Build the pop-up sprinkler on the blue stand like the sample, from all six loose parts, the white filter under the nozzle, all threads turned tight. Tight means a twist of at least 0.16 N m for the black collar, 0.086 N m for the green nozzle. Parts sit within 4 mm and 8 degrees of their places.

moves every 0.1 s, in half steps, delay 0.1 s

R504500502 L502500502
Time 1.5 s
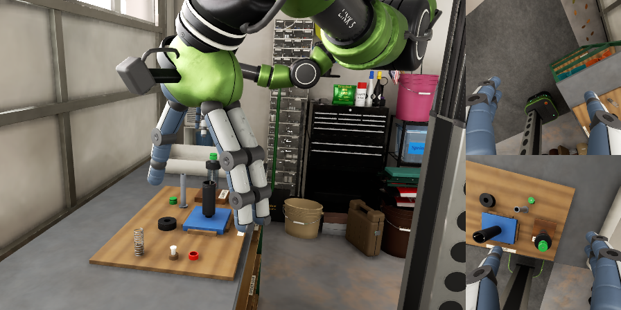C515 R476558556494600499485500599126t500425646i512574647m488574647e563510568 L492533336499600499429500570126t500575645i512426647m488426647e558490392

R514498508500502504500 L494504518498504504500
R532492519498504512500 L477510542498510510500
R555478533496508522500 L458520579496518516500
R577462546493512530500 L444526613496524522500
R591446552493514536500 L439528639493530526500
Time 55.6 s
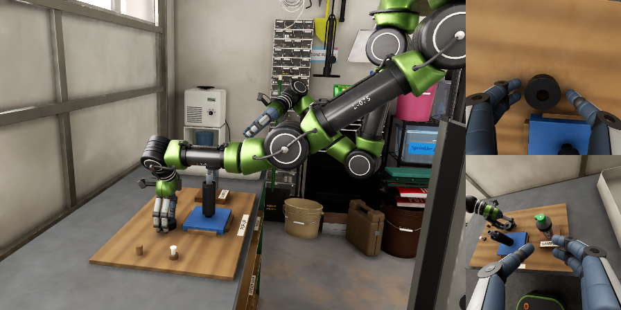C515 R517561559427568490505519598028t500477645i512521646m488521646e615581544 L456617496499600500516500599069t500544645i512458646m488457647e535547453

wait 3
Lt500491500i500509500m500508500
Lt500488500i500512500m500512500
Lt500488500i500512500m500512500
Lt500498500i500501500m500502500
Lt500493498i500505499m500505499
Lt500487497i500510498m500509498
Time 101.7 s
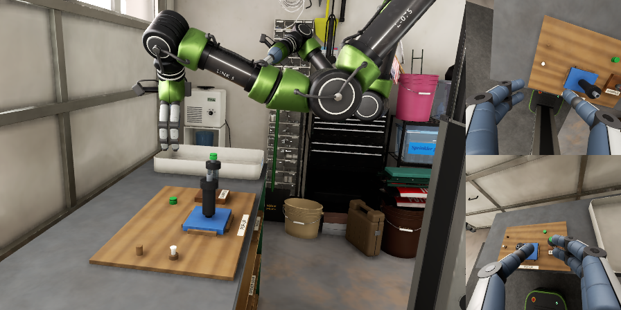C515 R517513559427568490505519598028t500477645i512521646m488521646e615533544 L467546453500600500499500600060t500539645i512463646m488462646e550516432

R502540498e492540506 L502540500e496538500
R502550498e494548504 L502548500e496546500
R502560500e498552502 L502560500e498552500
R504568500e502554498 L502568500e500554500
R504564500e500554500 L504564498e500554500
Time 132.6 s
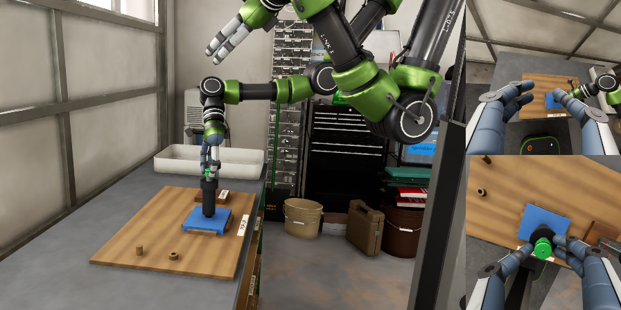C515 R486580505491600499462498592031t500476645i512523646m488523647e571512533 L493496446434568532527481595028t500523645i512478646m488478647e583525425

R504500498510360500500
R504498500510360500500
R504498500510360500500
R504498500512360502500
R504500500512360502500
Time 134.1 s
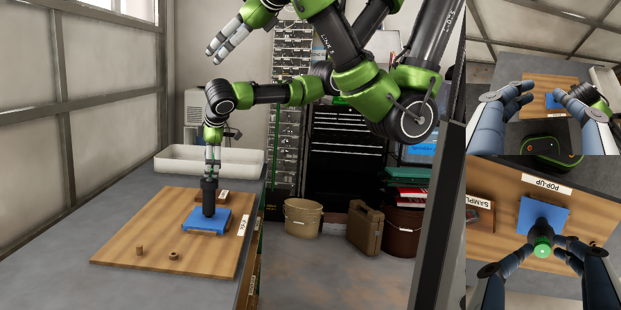C515 R486580505493600497528500404031t500476645i512523646m488523647e573511520 L493496446434568532527481595028t500523645i512478646m488478647e583525425

R504500502508418502500
R502500502504450502500
R502502502502474502500
hold
hold
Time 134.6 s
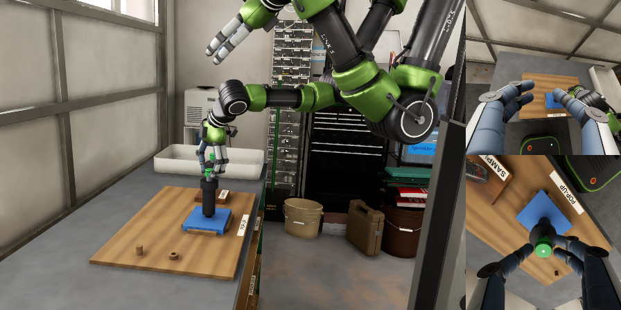C515 R486580505492600498568504427031t500476645i512523646m488523647e582517524 L493496446434568532527481595028t500523645i512478646m488478647e583525425

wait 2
Rt500505500i500496500m500495500
hold
Rt500505500m500495500
Rt500501500i500496501m500495500
Ri500496501m500496500
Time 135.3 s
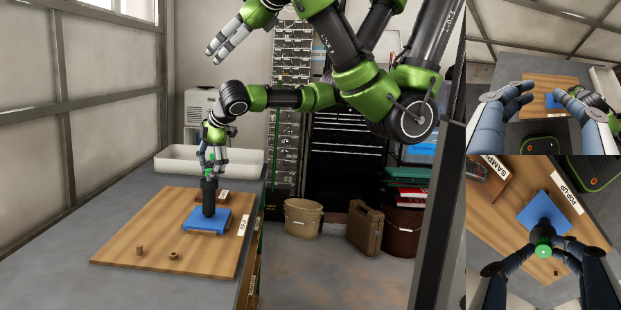C515 R486580505492600498568504427023t500479646i512520646m488519647e583517524 L493496446434568532527481595028t500523645i512478646m488478647e583525425

Rt500499500i500496500m500497500
Rt500504499i500499499m500498499
Rt500508497i500497498m500496498
Rt500512496i500495498m500494498
Rm500494498
R502500500500506500500i500495498
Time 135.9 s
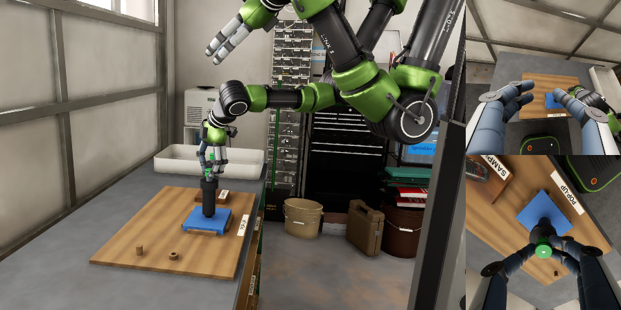C515 R486580505492600498568504427018t500481645i512517646m488516646e583517524 L493496446434568532527481595028t500523645i512478646m488478647e583525425

R504500500498518500500t500509497i500494498m500493498
R504500500496536500500
R502500500494556500500
R502500500494580498500
R502500500492606498500
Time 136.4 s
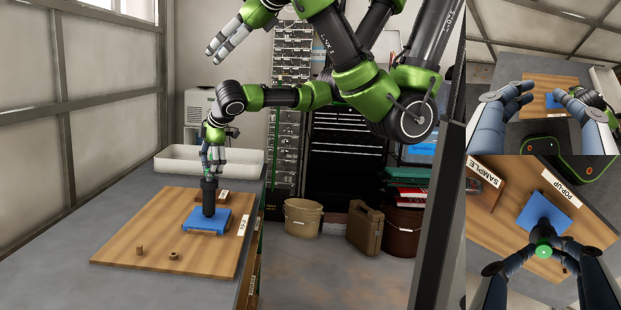C515 R486580505492600497550502414017t500481645i512516646m488515646e580516523 L493496446434568532527481595028t500523645i512478646m488478647e583525425

R504500498490626496500
R502500500490636496500
R502500500490638496500
R504500500490640496500
R504500500490640496500
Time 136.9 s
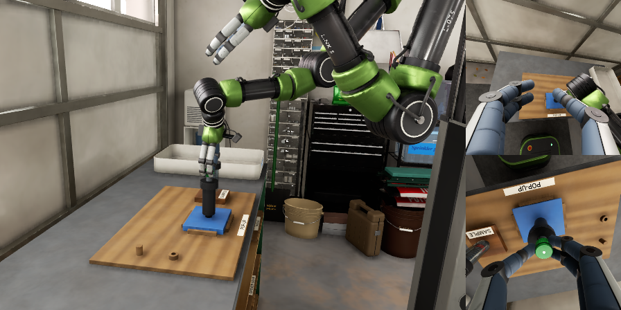C515 R486580505491600497463494407017t500481645i512516646m488515646e565505519 L493496446434568532527481595028t500523645i512478646m488478647e583525425

R504500500488640496500
R502498500488640496500
R502500500488640496500
R502500500486640495500
R502500500486640495500
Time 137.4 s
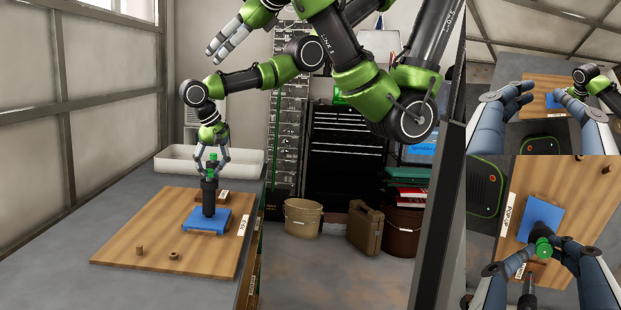C515 R486580505491600499402491482017t500482645i512516646m488515647e553495521 L493496446434568532527481595028t500523645i512478646m488478647e583525425

R502500500486640497500
R502500500486640497500
R502500500486638497500
R504500500486638497500
R504500500486638497500
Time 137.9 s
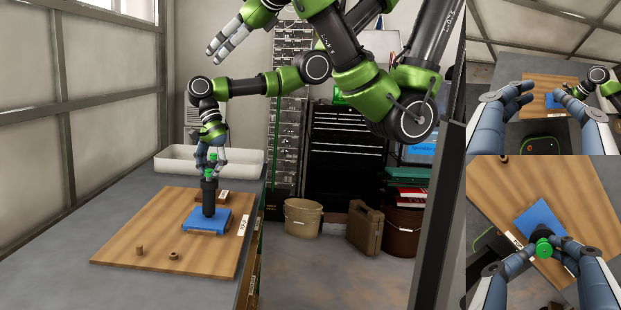C515 R486580505491600499432495574017t500482645i512516646m488515647e561504530 L493496446434568532527481595028t500523645i512478646m488478647e583525425

R504500500486638497500
R504500500486638497500
R504500500486638497500
R504500500488636498500i500496499m500492497
R504500500488630500500
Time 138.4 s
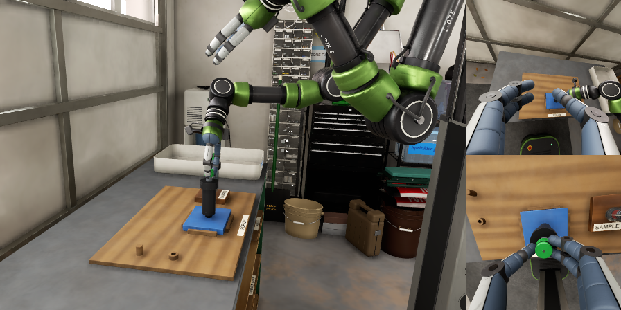C515 R486580505493600499525503597017t500482645i512516646m488515646e578516534 L493496446434568532527481595028t500523645i512478646m488478647e583525425

R502500498490614500500
R502500498490592502500
R500500498494564502500
R502500498496536502500
hold
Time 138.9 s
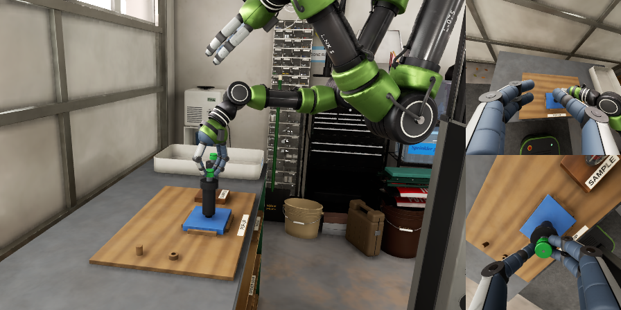C515 R486580505492600498582508557017t500481645i512516646m488515646e589521533 L493496446434568532527481595028t500523645i512478646m488478647e583525425

R502500500
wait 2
Rt500505499i500498500m500496499
R502502500500498500500t500499500i500499500m500499500
R502502500500494500500t500498500i500501500m500501500
R502502500502488500500t500497500i500503500m500503500
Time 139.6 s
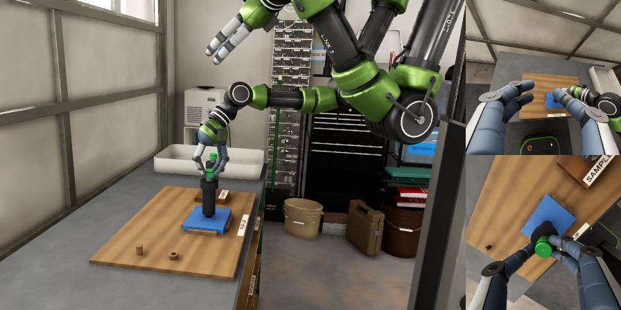C515 R486580505492600498584508554019t500480645i512517646m488516647e590521533 L493496446434568532527481595028t500523645i512478646m488478647e583525425

R502502500504466500500t500497500i500504500m500504500
R502502502506440502500t500497500i500504500m500504500
R502500502506408502500i500504500m500505500
R502500502508384502500
R502500500508368502500t500499500
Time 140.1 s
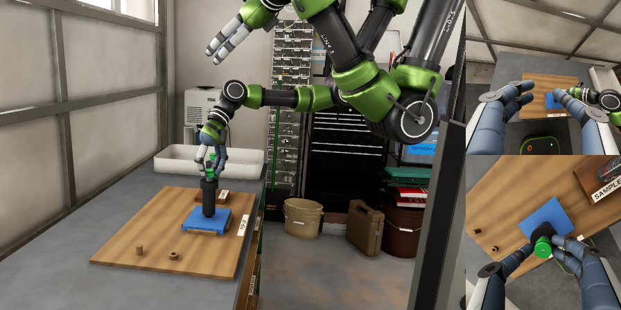C515 R486580505493600499557505582029t500476645i512522646m488521647e587520533 L493496446434568532527481595028t500523645i512478646m488478647e583525425

R500500500508360504500
R500500500508358502500
R502498500510358502500
R502498498510360502500
R504498498510360502500
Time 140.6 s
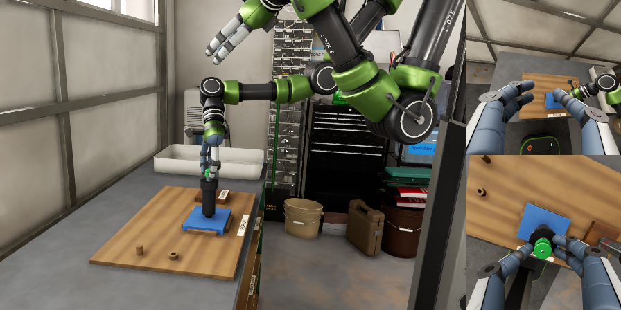C515 R486580505492600499462498592031t500476645i512523647m488523647e570512533 L493496446434568532527481595028t500523645i512478646m488478647e583525425

R504498498510360500500
R504498500510360500500
R504498500512360500500
R504498500512360500500
R504500500512360500500
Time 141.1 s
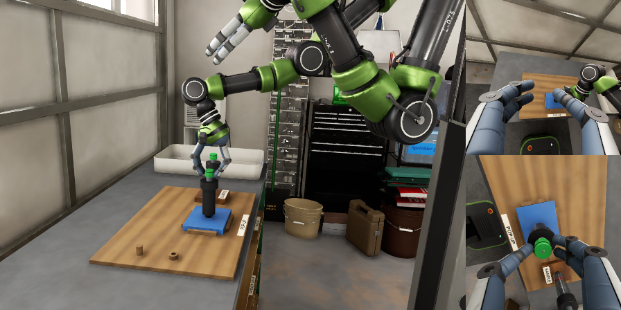C515 R486580505491600498402492516031t500476645i512523647m488523647e555498526 L493496446434568532527481595028t500523645i512478646m488478647e583525425

R504500500512360500500
R506500502512360502500
R504498500512360502500
R506500502512360502500
R504500502512358502500
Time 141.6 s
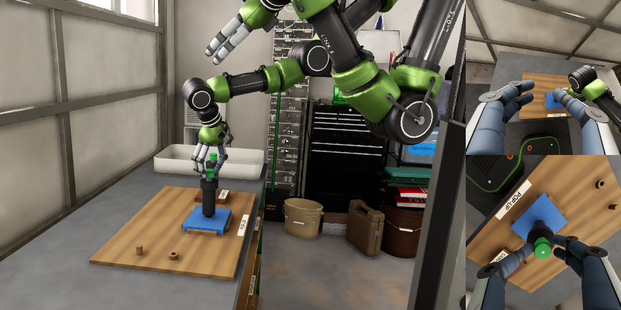C515 R486580505492600497435492425031t500476645i512523647m488523647e557498519 L493496446434568532527481595028t500523645i512478646m488478647e583525425

R504502504514358503500
R504500504514360505500
R504500504514366505500
R504500502512376504500
R504500502510396504500
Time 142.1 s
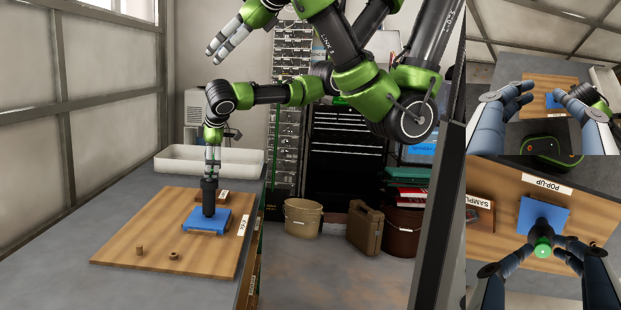C515 R486580505493600497529500404031t500476645i512523647m488523647e573511520 L493496446434568532527481595028t500523645i512478646m488478647e583525425

R504500504508420502500
R502500504504450502500
hold
hold
hold
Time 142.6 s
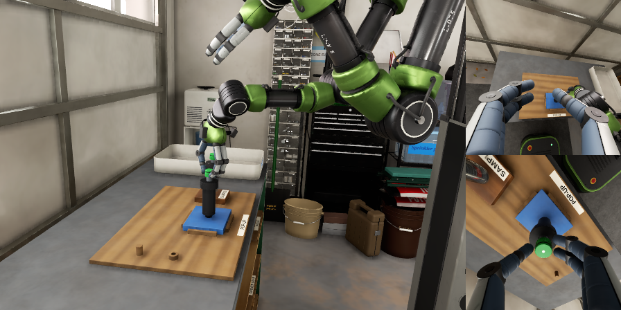C515 R486580505492600498568504427031t500476645i512523647m488523647e582517524 L493496446434568532527481595028t500523645i512478646m488478647e583525425

hold
Rt500504500i500496500m500496500
Rt500505500i500495500m500495500
Rt500505500m500495500
Rt500505500i500495500m500495500
Rt500501500i500499500m500499500
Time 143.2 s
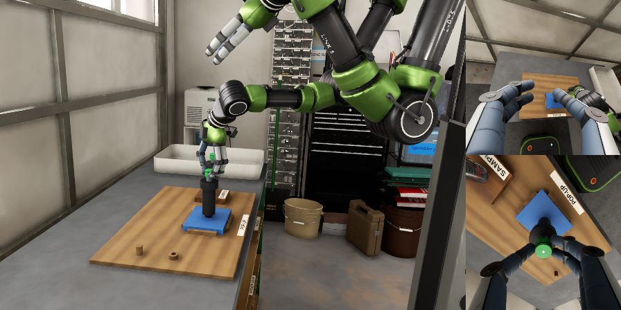C515 R486580505492600498568504427022t500480646i512519647m488518647e583517524 L493496446434568532527481595028t500523645i512478646m488478647e583525425

Rt500504498i500498499m500498499
Rt500507497i500496498m500496498
Rt500510497i500494498m500494498
R502500500500502500500t500509497
R504500500500512500500t500509497i500494498m500494498
R504500500498524500500
R504500500496546500500
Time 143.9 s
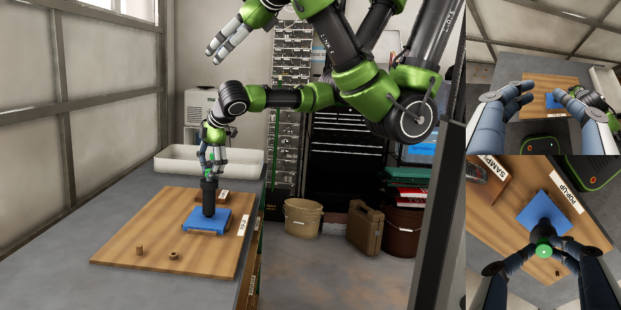C515 R486580505492600498565504424018t500482645i512516646m488516646e582517524 L493496446434568532527481595028t500523645i512478646m488478647e583525425

R504502500494566500500
R504502500492594498500
R504502500490616498500
R504500500490632496500
R504500498490638496500
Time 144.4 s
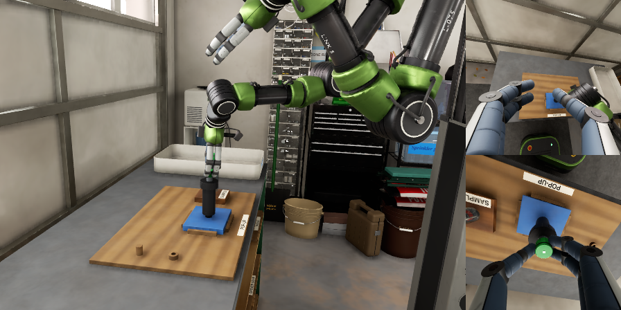C515 R486580505491600497512498401017t500482645i512516646m488516646e574512521 L493496446434568532527481595028t500523645i512478646m488478647e583525425

R502500498490640496500
R502500500490640496500
R504500500488640496500
R504500500488640496500
R504500500488640496500
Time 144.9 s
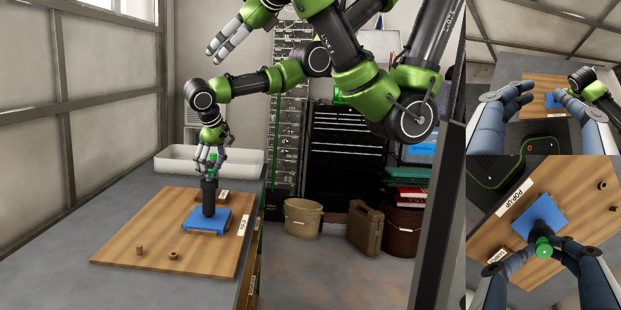C515 R486580505491600498423492436017t500482645i512516646m488516646e557498519 L493496446434568532527481595028t500523645i512478646m488478647e583525425

R502500500488640496500
R502500498486640495500
R502500498486640495500
R502500500486640497500
R502500500486640497500
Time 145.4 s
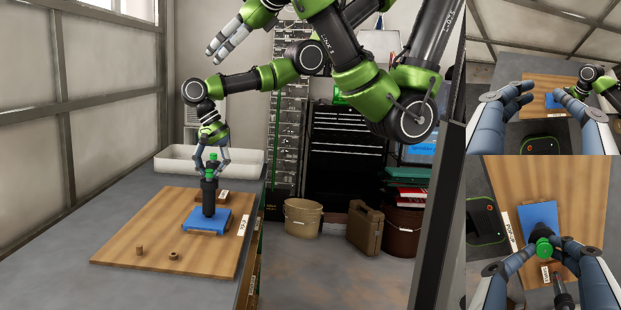C515 R486580505492600499405492531017t500482645i512516646m488516646e554497526 L493496446434568532527481595028t500523645i512478646m488478647e583525425

R502500500486638497500
R502500500486638497500
R502500500486638497500
R504500500486640497500
R504500500486640497500
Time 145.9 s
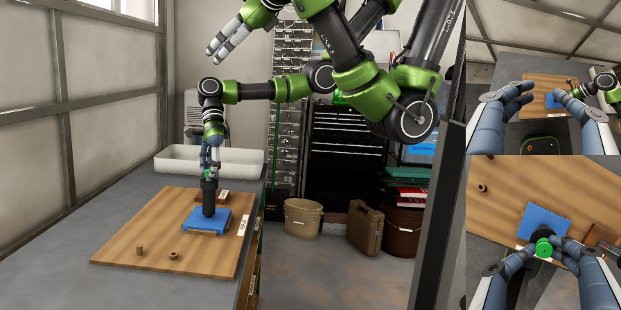C515 R486580505492600499476499597017t500482645i512516646m488516646e569511533 L493496446434568532527481595028t500523645i512478646m488478647e583525425

R504500500488638498500
R504500500488632500500
R502500500488622500500
R502500498490602502500
R502500498492580502500
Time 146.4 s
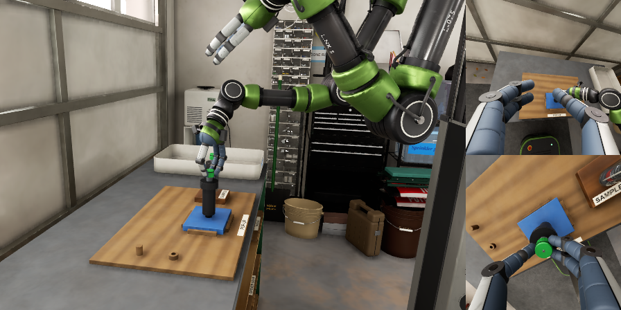C515 R486580505493600498565506576017t500482645i512516646m488516645e586520534 L493496446434568532527481595028t500523645i512478646m488478647e583525425

R500500498496550502500
hold
hold
hold
hold
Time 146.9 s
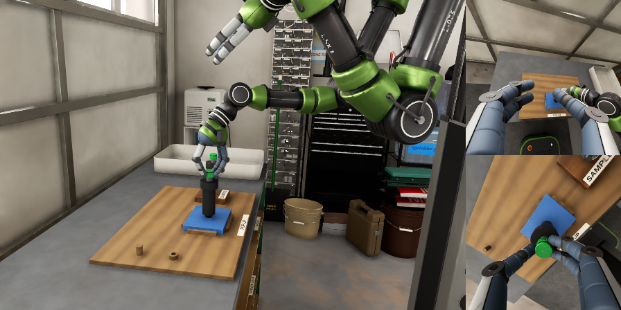C515 R486580505492600498584508554017t500482645i512516646m488516645e590521533 L493496446434568532527481595028t500523645i512478646m488478647e583525425

hold
Rt500504498i500497499m500498499
R502500502500498500500t500501500i500499500m500499500
R504500502500494500500t500498500i500501500m500501500
R504500502500488500500t500497500i500503500m500503500
R502502500502466502500t500496500i500504500m500504500
R502502500504440502500
R502502502508408502500i500503500m500503500
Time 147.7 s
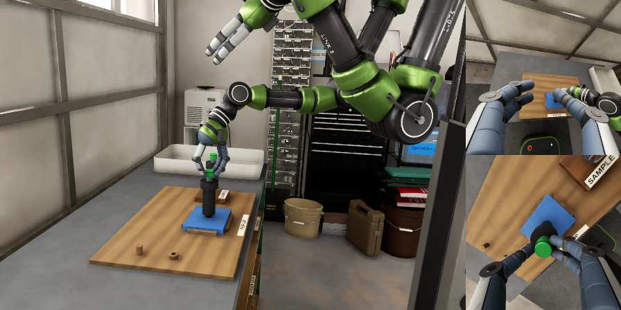C515 R486580505492600498580507560024t500478645i512519646m488519646e589521533 L493496446434568532527481595028t500523645i512478646m488478647e583525425

R502500502510384502500t500499500i500503500m500503500
R502500500510368502500t500499500m500503501
R500500500508360502500i500502501
R500500498508358502500t500499500
R502498500508360502500
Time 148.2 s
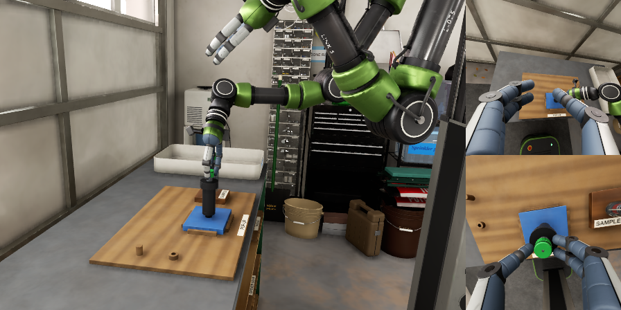C515 R486581505492600499512501599030t500476645i512523646m488523646e578516534 L493496446434568532527481595028t500523645i512478646m488478647e583525425

R502498500510360502500
R504498500510360502500
R504498498510360500500
R504498498510360500500
R504498498512360500500
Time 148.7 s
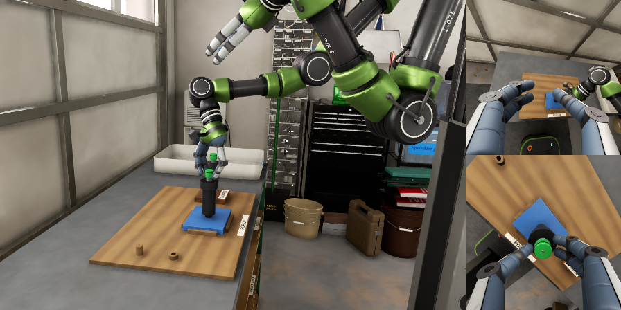C515 R486581505491600498422494562031t500475645i512524647m488523647e560503530 L493496446434568532527481595028t500523645i512478646m488478647e583525425

R504498500512360500500
R506498500512360500500
R504500500512358500500
R506500502512358502500
R504500502512360502500
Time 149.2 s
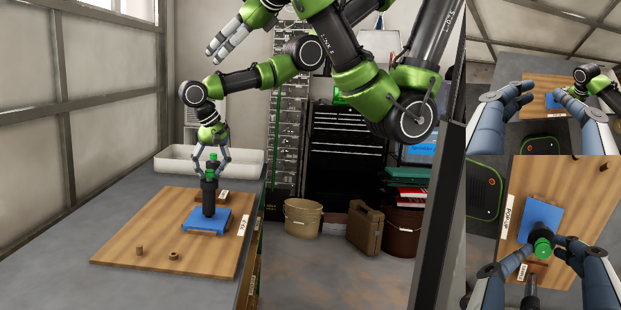C515 R486580505492600498406491466031t500475645i512524647m488523647e553494521 L493496446434568532527481595028t500523645i512478646m488478647e583525425

R506500502512360502500
R504500502514360503500
R504500504514360503500
R504500504514360505500
R504500504512366504500
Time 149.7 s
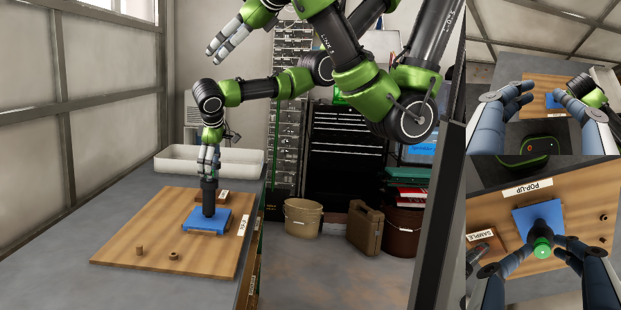C515 R486580505492600497480495402031t500475645i512524647m488523647e566506518 L493496446434568532527481595028t500523645i512478646m488478647e583525425

R504500502512376504500
R504500502510396504500
R502502504508420502500
R502502504504450502500
hold
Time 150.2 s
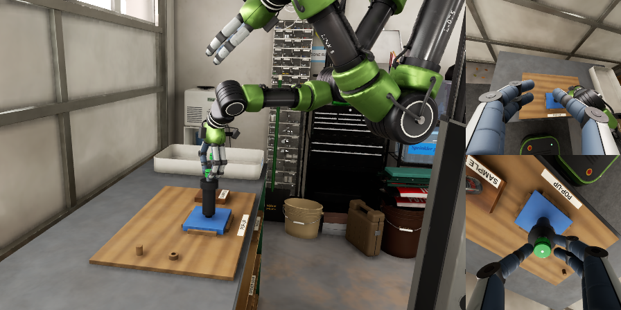C515 R486580505492600498560503420031t500475645i512524647m488523647e581516523 L493496446434568532527481595028t500523645i512478646m488478647e583525425

hold
hold
R502500500
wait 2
Rt500504500i500495500m500496500
Rt500505500m500495500
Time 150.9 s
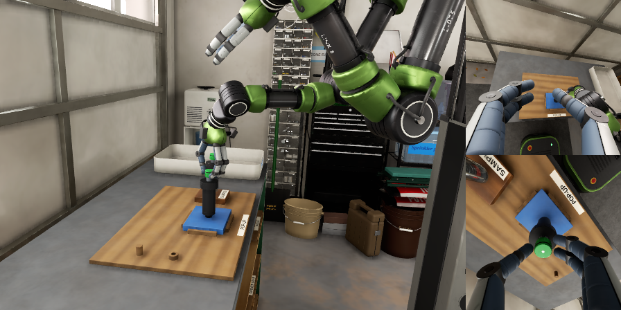C515 R486580505492600498568504427031t500475645i512524647m488523647e583517524 L493496446434568532527481595028t500523645i512478646m488478647e583525425

Ri500494500m500495500
Rt500505500i500494500m500495500
Rt500501500i500499500m500499500
Rt500504499i500498499m500498499
Rt500507497i500496498m500496498
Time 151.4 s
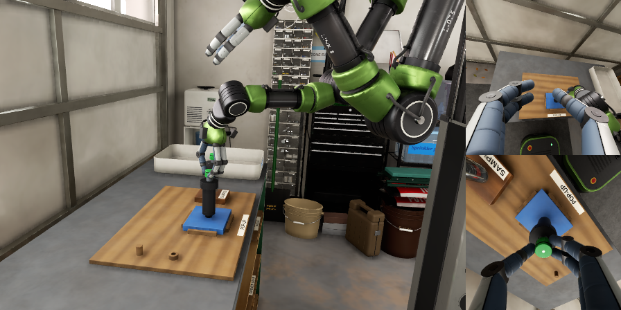C515 R486580505492600498568504427019t500481645i512517646m488516646e583517524 L493496446434568532527481595028t500523645i512478646m488478647e583525425

Rt500508497i500494498m500495498
Rt500509497i500494498m500495499
R504500500500510500500t500509497i500493498m500494499
R504500500498524500500t500506498i500495498m500497499
R504500500496546500500i500496499
R504500500494568498500t500507498i500496499m500497499
R502502500492594498500t500508498i500495499m500496499
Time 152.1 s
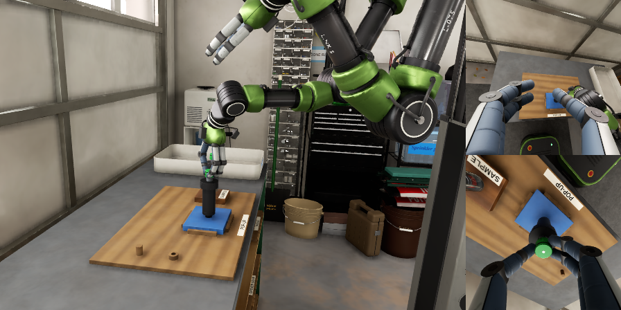C515 R486580505492600497555502416018t500481645i512516646m488516646e581516523 L493496446434568532527481595028t500523645i512478646m488478647e583525425

R502502500492616498500t500509497i500494498m500495498
R504500500490632498500
R504500500490638496500
R504500500490640496500
R502500500490640494500
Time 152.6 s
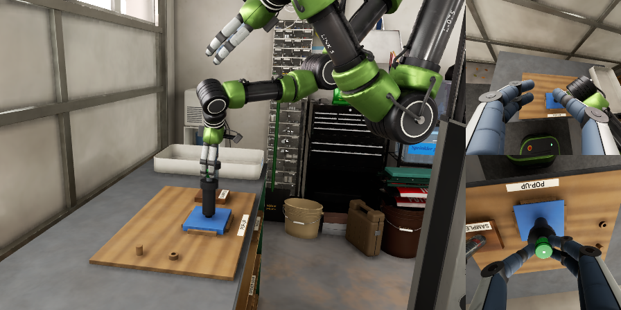C515 R486580505491600497472495404017t500481645i512515646m488515646e567507519 L493496446434568532527481595028t500523645i512478646m488478647e583525425

R504500500488640496500
R504500500488638496500
R504500500488640496500
R502500500488640496500
R502500500486640495500
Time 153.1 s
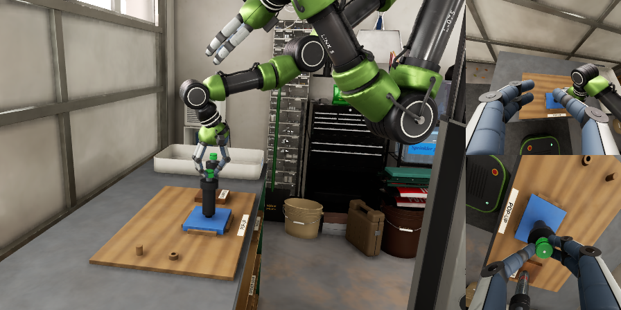C515 R486581505491600499404491472017t500482645i512516646m488516646e553495521 L493496446434568532527481595028t500523645i512478646m488478647e583525425

R502500500486640495500
R502500500486638497500
R502500500486638497500
R502500500488638498500
R502500500486640497500
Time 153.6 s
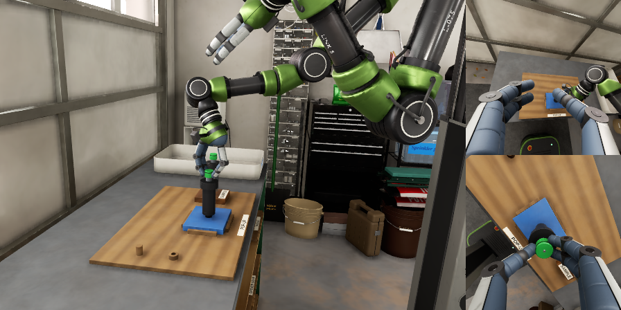C515 R486581505492600499425494566017t500482645i512516646m488516646e559502529 L493496446434568532527481595028t500523645i512478646m488478647e583525425

R504500500486640497500
R504500500486638497500t500505499i500496499m500497500
R504500500488638498500t500506498i500495498m500496499
R504500500488638498500i500496498m500497499
R504500500488632500500t500507498i500495498m500496499
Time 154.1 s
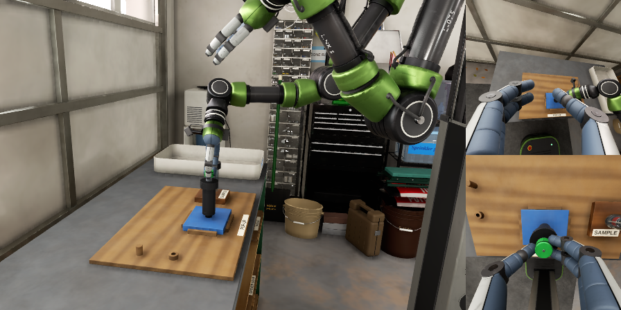C515 R486581505493600499516502599018t500481645i512516646m488516646e576515534 L493496446434568532527481595028t500523645i512478646m488478647e583525425

R502500500488622500500t500508498i500494498m500495499
R502500498490602502500t500509497m500494498
R502500498492580502500
R502500498494550502500
Rt500507498m500496499
